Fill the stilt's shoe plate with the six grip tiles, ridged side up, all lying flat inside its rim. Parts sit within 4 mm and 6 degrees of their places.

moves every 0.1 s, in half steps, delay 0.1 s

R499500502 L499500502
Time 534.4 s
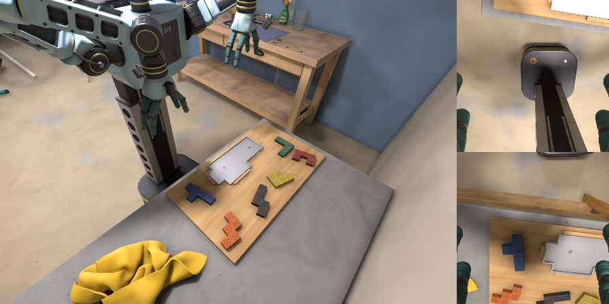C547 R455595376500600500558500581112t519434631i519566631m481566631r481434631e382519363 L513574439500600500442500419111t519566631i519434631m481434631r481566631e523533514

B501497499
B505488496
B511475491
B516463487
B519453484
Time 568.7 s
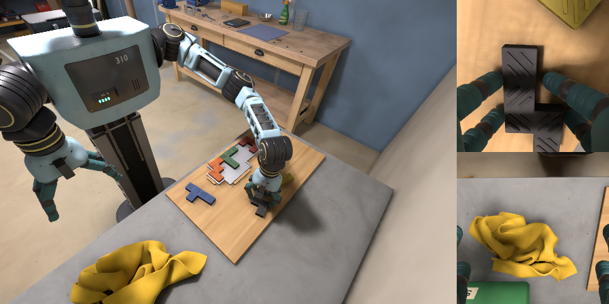C547 R425595312500600500569500573112t519434631i519566631m481566631r481434631e350519310 L531649343500600500590500456030t519516631i519469631m481468631r481536631e509593417

Lr500480497
Lt500497499i500515496
L501488503
L501468503
L496450514
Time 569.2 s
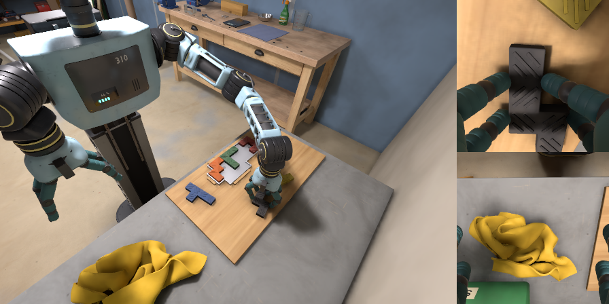C547 R424595312500600500569500573112t519434631i519566631m481566631r481434631e350519310 L531649343500600500590500456023t519514628i519475630m481473630r481539631e509592417

L490442529500504500500
L482450560500510500500
L474466590499516502500
L468482618501518503500
L462492633501522503500
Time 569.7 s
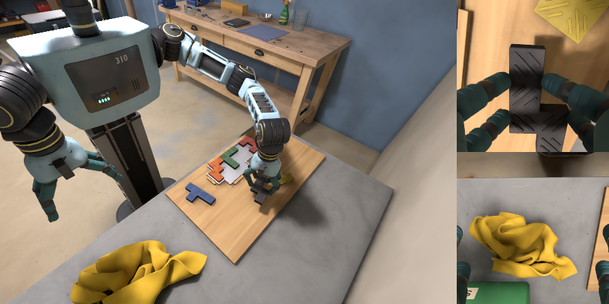C547 R424595312500600500569500573112t519434631i519566631m481566631r481434631e350519310 L529639351501600499587499451023t519514628i519475630m481473630r481539631e513591427

L461498635502522501500
L461500628502522501500
L467506608503518502500
L476514580502514504500
L484522549
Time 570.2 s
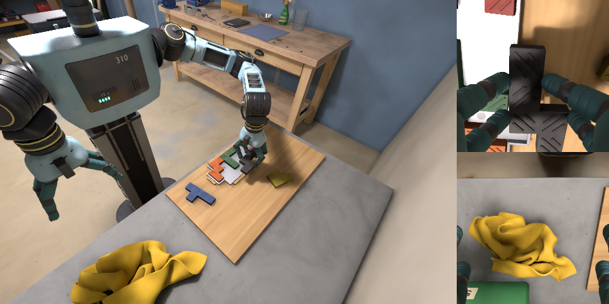C547 R424595313500600500569500573112t519434631i519566631m481566631r481434631e350519310 L521638379501600499579498439023t519514628i519475630m481473630r481539631e514589456

L491526525
L496522509
hold
L497504501
hold
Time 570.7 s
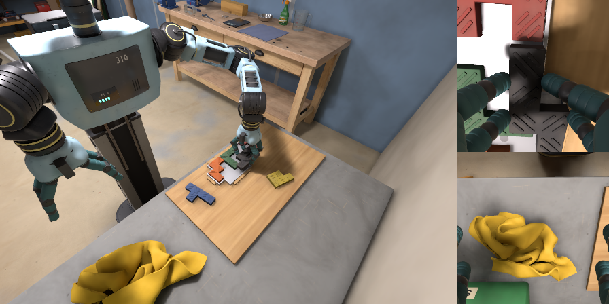C547 R425595312500600500569500573112t519434631i519566631m481566631r481434631e351519310 L520643385499600499577500436023t519514628i519475630m481473630r481539631e513589462

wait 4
L498498499
hold
hold
hold
L498502503498500496500
L498504503
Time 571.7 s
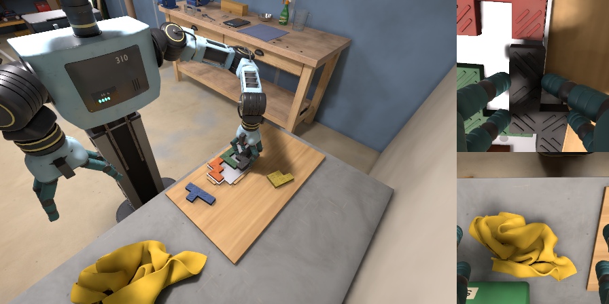C547 R425595312500600500569500573112t519434631i519566631m481566631r481434631e351519310 L519643385499600499577500436023t519514628i519475630m481473630r481539631e513589461

L497510505497500498500
L496514502
L497518501
L497518501
L499514502
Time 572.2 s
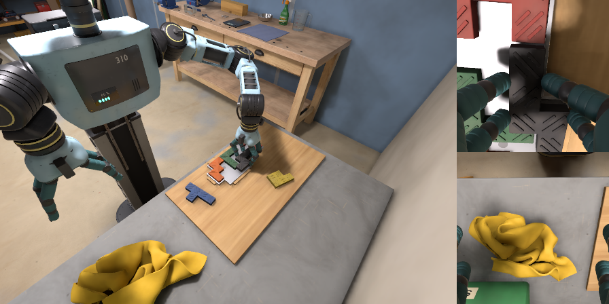C547 R425595312500600500569500573112t519434631i519566631m481566631r481434631e351519310 L519646385501600498577498436023t519514628i519475630m481473630r481539631e512589463

L499508502r500478496
hold
hold
hold
L498502499t500499500i500507499m500507499r500489499
Lt500499500i500499500m500499500r500499500
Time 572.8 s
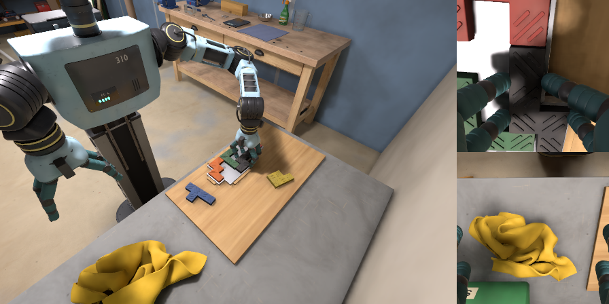C547 R425595312500600500569500573112t519434631i519566631m481566631r481434631e351519310 L519647385501600498577498436023t519514628i519475630m481473630r481539631e512590463

Lt500502500i500498500m500498500r500502500
L499496502t500504500i500496500m500496500r500504500
L499480502t500518501i500490500m500490500r500510500
L496462499501502498500t500510501i500498500m500498500r500502500
L484448487503514499500t500519502i500488500m500489500r500511500
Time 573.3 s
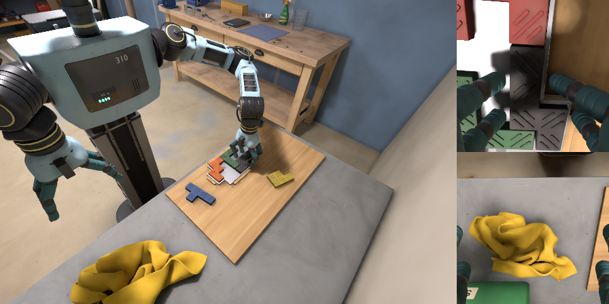C547 R425595312500600500569500573112t519434631i519566631m481566631r481434631e351519310 L519645385501600498577498436043t519527630i519468631m481466631r481546631e512589462

L469444470503532499500t500516501i500489500m500491500
L447452443504556501500r500505500
L425464421504578501500r500498499
L408478403503594499500r500493499
L399490395500604500500r500492499
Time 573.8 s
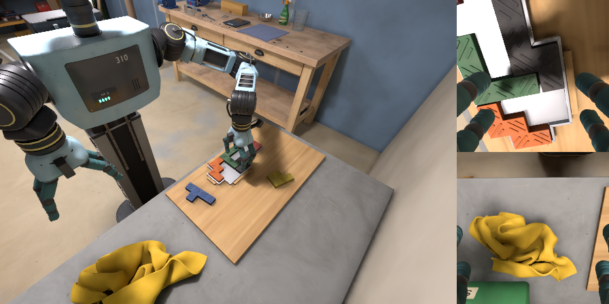C547 R425595312500600500569500573112t519434631i519566631m481566631r481434631e351519310 L507636372501600500542500409069t519543631i519457631m481457631r481549631e515591448

L395496390500608500500r500494500
L396500393500608500500
L403500397500602500500
L410504407499594502500
L429510426497574501500
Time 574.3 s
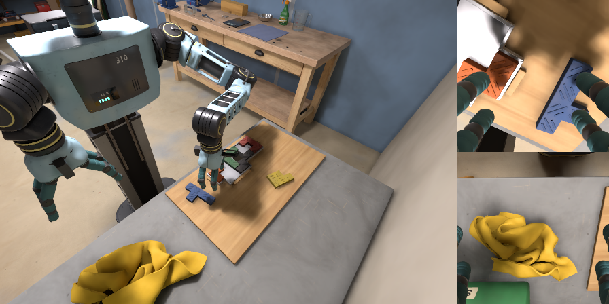C547 R424595312500600500569500573112t519434631i519566631m481566631r481434631e351519310 L486636349501600501465502406069t519543631i519457631m481457631r481543631e510592420

L449518450497552501500
L473526475497528501500
L489528491
L498520499
hold
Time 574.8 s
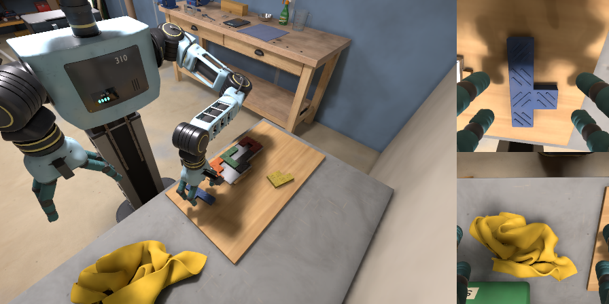C547 R424595312500600500569500573112t519434631i519566631m481566631r481434631e351519310 L479640342501600501443501418069t519543631i519457631m481457631r481543631e507593413

hold
hold
L501514503
L502530504499500502500
L504538505
L502536504t500493500i500507500m500507500r500494500
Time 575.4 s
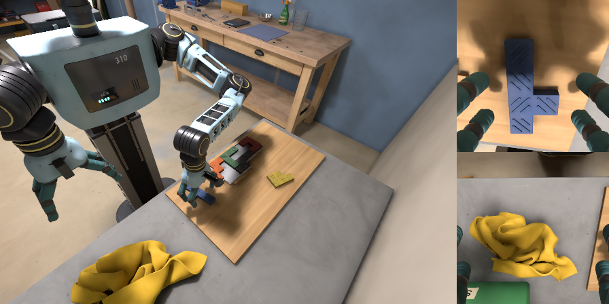C547 R424595312500600500569500573112t519434631i519566631m481566631r481434631e351519310 L479643342500600500444500417069t519543631i519457631m481457631r481543631e506594413

L499526504t500487500i500513500m500513500r500488500
L499516504t500487500r500488500
Lt500488500i500512500m500512500r500488500
Lt500488500i500500501m500501500r500502500
Lt500489500i500499500m500499500
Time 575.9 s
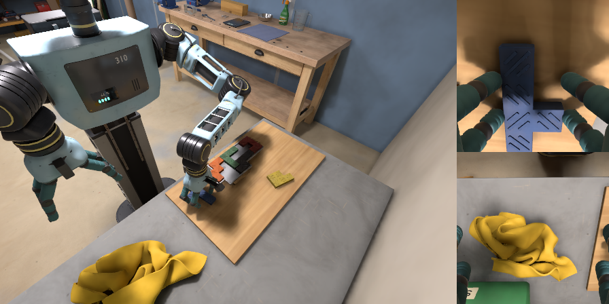C547 R424595312500600500569500573112t519434631i519566631m481566631r481434631e351519310 L479649343500600500444500417045t519529631i519467631m481467631r481535631e506596414

Lt500489500i500498500
Lt500496500i500502499m500502500r500498500
L499500502t500499499i500510499m500509499r500490499
Lt500496498i500516497m500516497r500484498
Lt500492497i500520496m500520496r500479496
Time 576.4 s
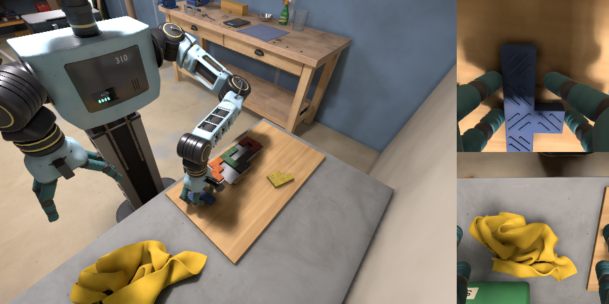C547 R424595312500600500569500573112t519434631i519566631m481566631r481434631e351519310 L479649343500600500444500417030t519517630i519470631m481469631r481536631e506596415

hold
Lt500496498m500517496
hold
hold
Lt500497499
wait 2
L501480503
L501460506500502500500
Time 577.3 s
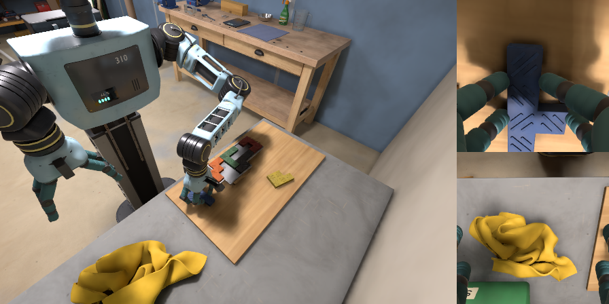C547 R424595312500600500569500573112t519434631i519566631m481566631r481434631e351519310 L479648343500600500444500417022t519512629i519473631m481471631r481537631e506596415

L508444517498512499500
L518444534497528501500
L535458559497552501500t500497499
L550472581497572501500
L561488600498588499500
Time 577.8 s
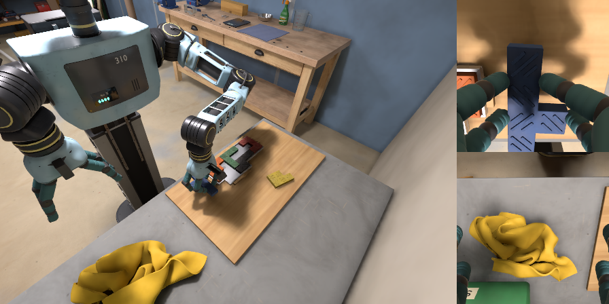C547 R424595312500600500569500573112t519434631i519566631m481566631r481434631e350519310 L483639349500600498428498430022t519512629i519474631m481472631r481537631e510592419

L567494609498596499500
L569498613499602497500
L569500613499602497500
L569500613499602497500
L569500613498602496500i500514496
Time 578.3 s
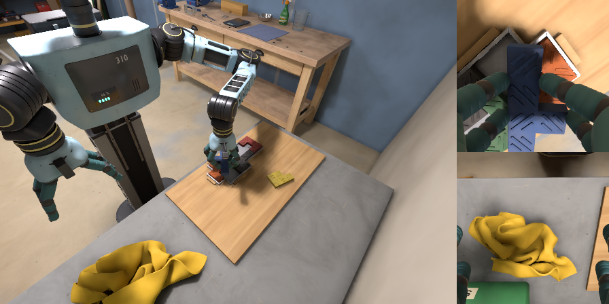C547 R424595312500600500569500573112t519434631i519566631m481566631r481434631e350519310 L498638372500600496400499496022t519512629i519474631m481472631r481537631e517585446

L565500608498598496500
L559500599498588496500
L545502578498568499500
L531508554498548499500
L516516530498528499500
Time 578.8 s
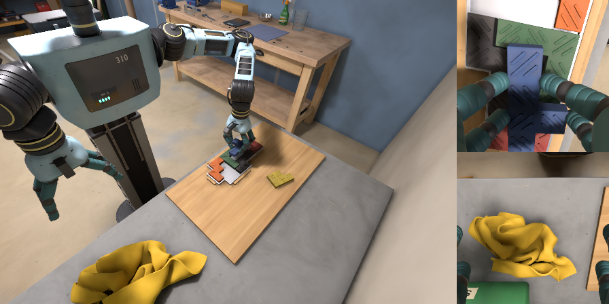C547 R425595313500600500569500573112t519434631i519566631m481566631r481434631e351519310 L511638392498600493419502558022t519512629i519474631m481472631r481537631e512577471

L508522513498512499500
L502516504
L499508502
hold
hold
